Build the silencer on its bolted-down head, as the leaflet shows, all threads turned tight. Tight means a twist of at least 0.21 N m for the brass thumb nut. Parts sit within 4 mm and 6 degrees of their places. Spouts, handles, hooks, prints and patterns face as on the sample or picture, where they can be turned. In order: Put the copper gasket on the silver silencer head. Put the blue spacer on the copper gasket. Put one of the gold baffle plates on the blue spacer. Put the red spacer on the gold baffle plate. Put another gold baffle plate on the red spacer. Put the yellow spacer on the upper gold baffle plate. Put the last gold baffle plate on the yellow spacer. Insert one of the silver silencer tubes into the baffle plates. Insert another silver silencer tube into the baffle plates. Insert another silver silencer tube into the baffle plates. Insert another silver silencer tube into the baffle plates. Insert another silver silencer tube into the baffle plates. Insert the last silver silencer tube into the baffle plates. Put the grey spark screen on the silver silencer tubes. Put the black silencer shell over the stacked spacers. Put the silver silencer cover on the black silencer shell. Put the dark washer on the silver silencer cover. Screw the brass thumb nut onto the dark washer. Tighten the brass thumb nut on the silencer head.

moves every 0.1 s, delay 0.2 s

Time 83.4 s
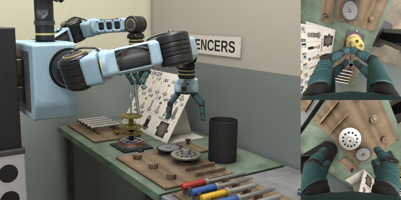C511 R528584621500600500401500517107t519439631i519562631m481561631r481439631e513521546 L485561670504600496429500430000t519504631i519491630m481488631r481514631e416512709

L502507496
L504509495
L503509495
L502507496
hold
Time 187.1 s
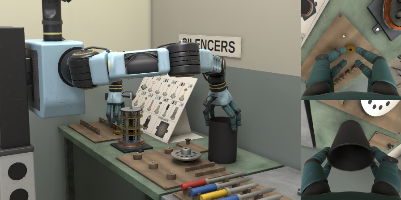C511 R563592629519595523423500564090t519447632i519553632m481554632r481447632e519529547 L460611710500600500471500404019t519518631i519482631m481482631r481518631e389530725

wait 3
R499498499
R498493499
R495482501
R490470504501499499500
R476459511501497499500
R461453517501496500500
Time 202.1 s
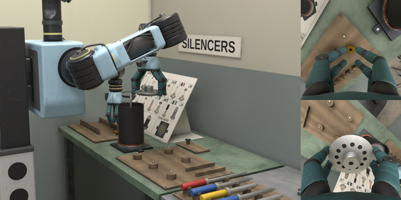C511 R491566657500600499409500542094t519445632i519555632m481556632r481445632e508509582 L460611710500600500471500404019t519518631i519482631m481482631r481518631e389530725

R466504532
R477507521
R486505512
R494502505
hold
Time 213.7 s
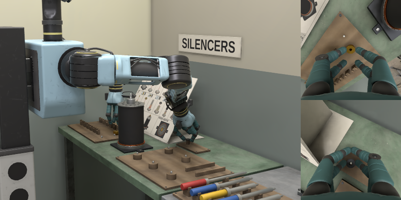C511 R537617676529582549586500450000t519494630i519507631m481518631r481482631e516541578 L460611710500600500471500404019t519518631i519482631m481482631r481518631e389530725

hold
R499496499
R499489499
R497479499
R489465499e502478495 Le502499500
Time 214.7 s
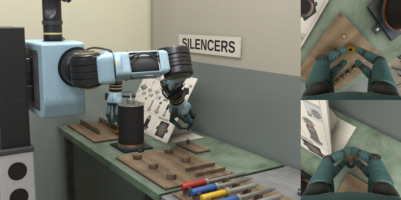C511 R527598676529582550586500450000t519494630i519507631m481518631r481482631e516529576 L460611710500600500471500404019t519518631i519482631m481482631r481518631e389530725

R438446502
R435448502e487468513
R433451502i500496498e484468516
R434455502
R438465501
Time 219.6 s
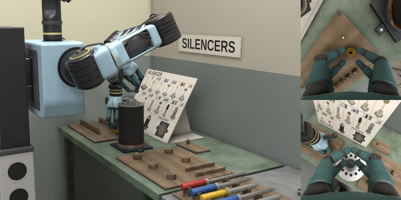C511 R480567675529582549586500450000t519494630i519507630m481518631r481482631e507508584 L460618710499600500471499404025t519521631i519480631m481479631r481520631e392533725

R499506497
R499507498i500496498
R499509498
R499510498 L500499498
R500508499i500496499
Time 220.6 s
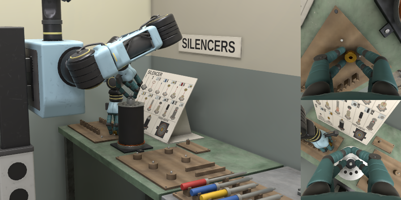C511 R479572673528582550587500451000t519494630i519507630m481518631r481482631e507510585 L460622710500600500471500404025t519521631i519480631m481479631r481520631e392535725

hold
hold
hold
hold
hold
hold
Ri500497498
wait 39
Rt500501499i500497499m500495498 Lt500491500i500505500m500509500r500491500
Rt500494500i500505500m500499499r500501499 L500500499t500490500m500510500r500490500
Rt500484501i500514501m500505500r500496500 Lt500496500i500505500m500505500r500495500
Rt500481501i500518501m500507500r500493500 Lt500496500i500505500m500505500r500496500
Rm500507500 L499500499i500505500
Rm500504500 Lt500498500i500503499m500503499r500496499
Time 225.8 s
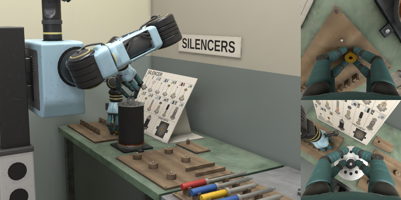C511 R479572673528582550587500451020t519481631i519517631m481521631r481479631e507510585 L460622710500600500471500404012t519513631i519485631m481487631r481513631e392535725

Rt500499500i500503500 Lt500496498i500508496m500508496r500491496
Lt500495498i500509496m500510496r500490496
Lt500494497i500509496m500510495r500490495
Lm500509496r500491496
R499497497 L500496499t499493497i500509497m500510496r500490496
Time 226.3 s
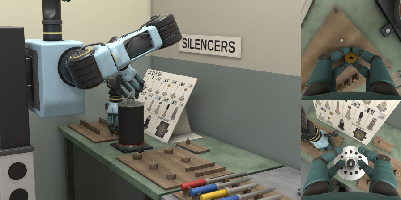C511 R479572673528582550587500451034t519475631i519525631m481525631r481475631e507510585 L460622710500600500471500404003t519510630i519491629m481492629r481508630e392535725

R498494495 L500492498
R495484490 L500481497500499500500i500509496m500510496r500490496
R495476485 L502468495500497500500i500509496
R500475477 L504453489500494500500m500511495r500489495
R509481470499498501500 L507442482500490500500t500492497i500511495m500513494r500488494
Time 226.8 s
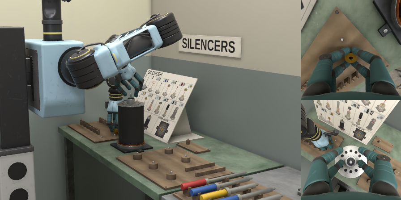C511 R478568671528582550587500451034t519475631i519525631m481525631r481475631e508508583 L461617710500600500472500404001t519508629i519491629m481492630r481507629e391534725

R525495462497497502500 L510433476500487500500t500491496i500513494m500515493r500486493e505479498
R538509457495496502500 L512430471500484500500e511475497
R548520454495495502500 L515431466500480500500t499492497m500513494
R550525453494495502500e516520438 L517435460500477501500
R551527452494495502500e511522437 L519439454500473501500t499493497i500512494r500487494
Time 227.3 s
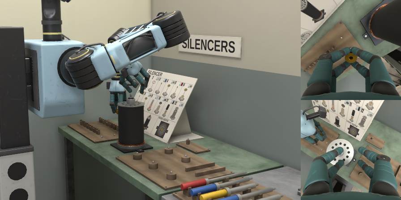C511 R491568655524585547589500455034t519475631i519525631m481525631r481475631e514510565 L465589699501600500493500400000t520507629i519492629m481493629r481507629e392526724

R551527452494495502500e505522439 L521443449500471501500t499494497i500511495m500511495r500488495
R552527452495495503500e501525439 L521447447500471500500t499495498i500509496m500510496r500490496
R551526453495494502500e496523446 L522454448500473500500t499496498i500508497m500509496r500491496
R548524456495495502500 L520470452500479500500t499496499i500507498m500508497r500492497
R542521461496495502500 L517486459499485500500t499497499i500506498m500507497r500493497
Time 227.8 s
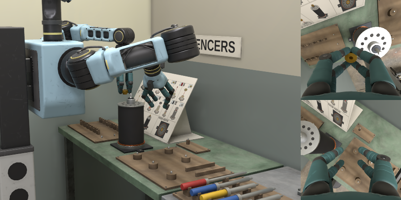C511 R510578638518588543592500462034t519475631i519525631m481525631r481475631e516520539 L473569682500600501528500404000t519508630i519492629m481493630r481507630e407513720

R531515472497497501500 L511498471499492500500i500506498m500506498
R519510483 L506502482t499498499i500504498m500505498r500495498
R508504492498499500500 L502502492t499499500i500502499m500503499r500497499
Li500501499m500502499r500498499
Lt500499500m500501499r500499499
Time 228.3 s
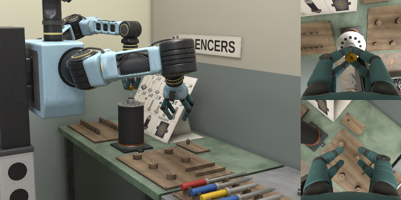C511 R523584626514590540594501466034t519475631i519525631m481525631r481475631e514525528 L478566670500600500541500409002t519509630i519491630m481492630r481508630e416509715

Lt499500500i500500499r500499500
Li500499500m500501500r500499500
hold
Lt500499499i500502500m500502499r500497499
Lm500503499
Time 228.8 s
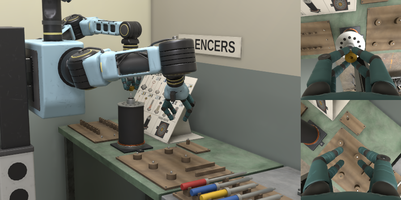C511 R523584626514591540594500466034t519475631i519525631m481525631r481475631e514525528 L478566670500600500541500409004t519509631i519489630m481491631r481508631e416509715

Lr500498499
R499500500 Lt500498500i500503499m500504499r500497499
Lt500497499i500505498m500505498r500495498
Lm500506498
R498500501 L498500500t499498499i500503498m500504498r500496498
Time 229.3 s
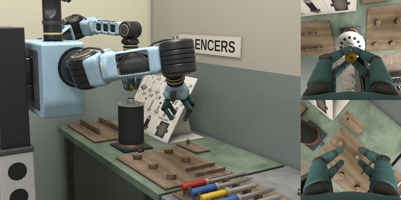C511 R523584626514591540594500466034t519475631i519525631m481525631r481475631e514525528 L478566670500600500541500409003t519509630i519490630m481492631r481508631e416509715

L498500501t499499500i500502499m500502499r500497499
Lt499500500i500501500m500501499r500498499
Li500501500
Lm500501499r500499499
R499499500 Li500501500r500499500
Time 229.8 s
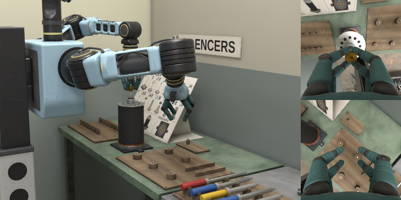C511 R523585627514591540594500466034t519475631i519525631m481525631r481475631e514525528 L478566670500600500541500409004t519509630i519490630m481491630r481508630e416509715

Lm500502499r500498499
L499500499500499500500t500498499i500503499m500504499r500496499
L498500499500496500500i500504498
L498502499500492500500
R499500500 L498503500500486500500i500503499r500497499
L499507500500485500500m500503499
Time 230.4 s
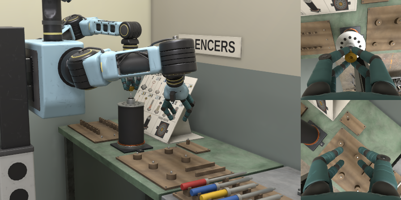C511 R523585627514591540594500466034t519475631i519525631m481525631r481475631e514525529 L478566670500600500544500410003t519509630i519490630m481492630r481508631e416509715

L499510500500488500500i500502500m500502499
L499512499500493500500t499499500i500501500r500498499e502500499
L499512499
L499510499t499500500m500501499
Li499501500r499499500
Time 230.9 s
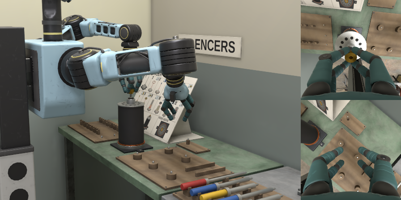C511 R523585627514591540594500466034t519475631i519525631m481525631r481475631e514525529 L478570670500600500557500418003t519509630i519490631m481491631r481508631e416509715

L499503500500506499500i499500500
L499501500500517499500m500501500r499500500
L498501500500534500500
L499501500500551500500i499502499m499502500r499498499
L499500500500563500500m500502499e503508502
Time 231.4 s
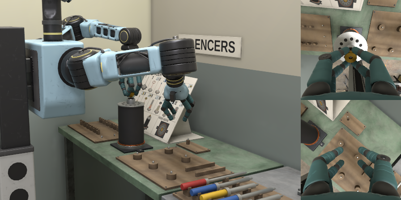C511 R523585627514591540594500466034t519475631i519525631m481525631r481475631e514525529 L478572670500600500548500412004t519509630i519489631m481491630r481509631e416511715

L499500500500570500500
L499500500500572500500t500499500
L499500500500573500500i500503499m500503499r500497499
L499500500500573500500t500498500i500504499e502509502
L499501500500573500500i500503499
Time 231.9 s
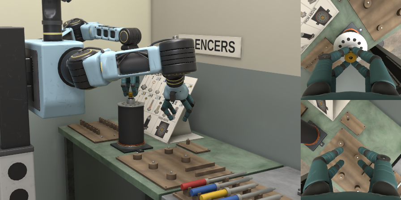C511 R523585627514591540594500466034t519475631i519525631m481525631r481475631e514525529 L478572670500600500452500412004t519509630i519489631m481491630r481508631e417515717

L499500500500573500500t499500500i500502499m500502499r500498499
L499500500500572500500m500501500e502508502
L499500500500572500500i500501500r500499500
L499501499500573500500t500501500m500501500
L499501499500573500500m500500499e503508501
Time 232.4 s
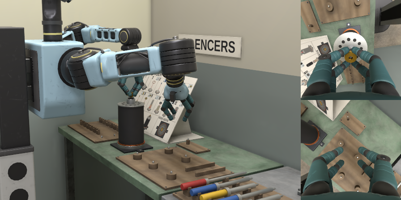C511 R523585627514591540594500466034t519475631i519525631m481525631r481475631e514525529 L478572670500600500400500496004t519509631i519489631m481491631r481509631e418518718

L499501499500573500500i500501500m500499500r500500499
L499500499500573500500m500499500
L499500499500573500500t499499500i500501499m500501500r500499499e503506500
L499500499500573500500t499497499i500504498m500504499r500495498
L499500499500573500500t500496499i500507497m500506498r500493498
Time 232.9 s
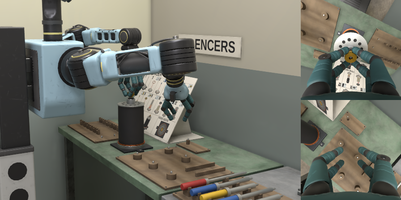C511 R523585627514591540594500466034t519475631i519525631m481525631r481475631e514525529 L478572670500600500438500578005t519510631i519488631m481491630r481509630e419522718

L499500499500573500500e503506500
L499500499500573500500t500497499i500505498m500504498r500494498
L499500499500573500500t499499499i500503499m500502499r500496499
L499500499500573500500i500502499r500497499e501506501
L499500499500572500500t499500500i500501500m500501500r500498499
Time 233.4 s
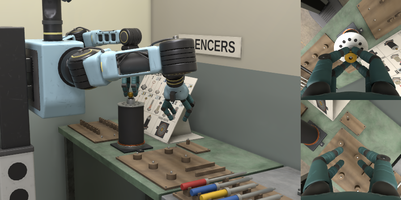C511 R523585627514591540594500466034t519475631i519525631m481525631r481475631e514525529 L478572670500600500535500593003t519509631i519490630m481493630r481508630e419524718

L499500499500572499500m500501500
L499500499500573500500t500498499i500504498m500503499r500495498e501506501
L498500500500573499500i500504498
L498500499500567500500m500502499r500496499
L498500500500556500500m500503499
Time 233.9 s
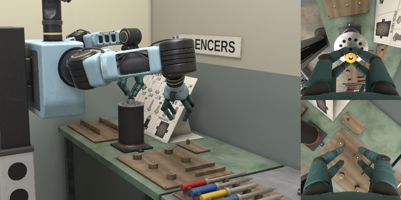C511 R523585627514591540594500466034t519475631i519525631m481525631r481475631e514525529 L478572670500600500598500517004t519509630i519489630m481492630r481509630e420526718

L499500500500539500500t499497499i500506498m500505498r500494497e502501499
L499500500500522500500t499496499i500507498m500506498r500493497
hold
hold
Lt500498499i500505498m500504498r500495498
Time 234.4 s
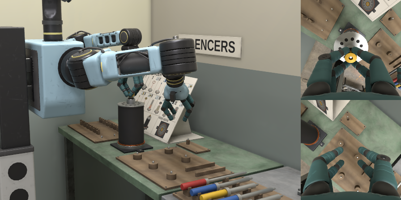C511 R523585627514591540594500466034t519475631i519525631m481525631r481475631e514525529 L478573670500600500589500455003t519509630i519490630m481493630r481508630e420527719

Lt500499500i500503499m500502499r500497499
Li500502499m500501499
Lt499502500i500500499m500498500r500501500
L499500499500499499500t499506500i500495500m500493500r500506500
L499500500500498499500t499509501i500492501m500490501r500510501
L499500500500495500500t500509501i500492501m500490501r500510501
L499499500500486500500m500493501
L499499499500475500500i500498500r500503500
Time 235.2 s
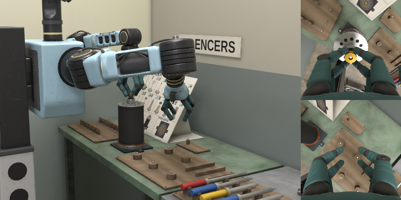C511 R523585627514591540594500466034t519475631i519525631m481525631r481475631e514525529 L478573670500600500590500456015t518516631i519484631m481485631r481515631e420527719

L499500499500457500500m500499500
L499500500500443500500e500495499
L498500500500433500500t500499500
L499499500500429500500
L498500499500428500500e500495499
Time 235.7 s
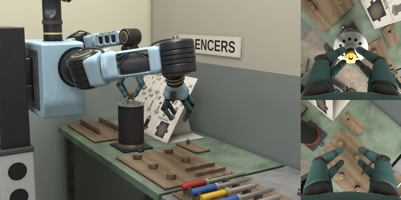C511 R523585627514591540594500466034t519475631i519525631m481525631r481475631e514525529 L478573670500600500600500505023t519520631i519481631m481481631r481519631e420526719

L499500499500428500500
L499500500500428500500e499492499
L499500500500428500500
L499500500500427500500
L499500500500427500500e499493499
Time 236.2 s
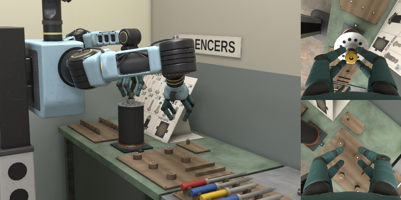C511 R523585627514591540594500466034t519475631i519525631m481525631r481475631e514525529 L478573670500600500548500588022t519519631i519481631m481481631r481519631e419524718

L499500500500428500500
L499500500500428500500
L499499499500428500500
L499500499500428500500e499493499
L499499500500428500500
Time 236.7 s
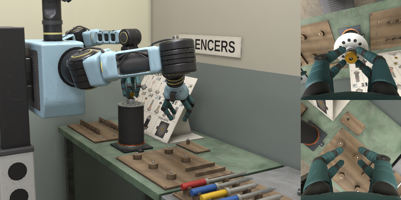C511 R523585627514591540594500466034t519475631i519525631m481525631r481475631e514525529 L478573670500600500449500586021t519519631i519481631m481481631r481519631e419521718

L499500500500427500500
L499500500500427500500e498492499
L499500500500427499500
L499500500500428499500
L498499500500428499500e498492498
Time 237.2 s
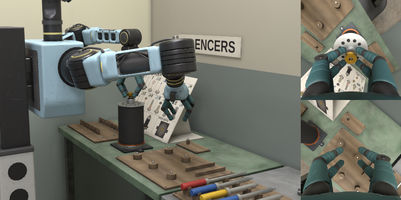C511 R523585627514591540594500466034t519475631i519525631m481525631r481475631e514525529 L478573670499600500400499501021t519519631i519481631m481481631r481519631e418518717

L499500500500428500500
L499500500500428500500
L499500500500428500500e499491497
L499499499500427500500
L499499499500427500500
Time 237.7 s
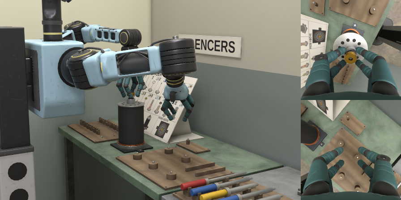C511 R523585627514591540594500466034t519475631i519525631m481525631r481475631e514525529 L478573670500600500456500410021t519519631i519481631m481481631r481519631e418515717

L498500499500429500500e499490497
L499500500500439500500
L499500500500452500500
L499499500500470500500
hold
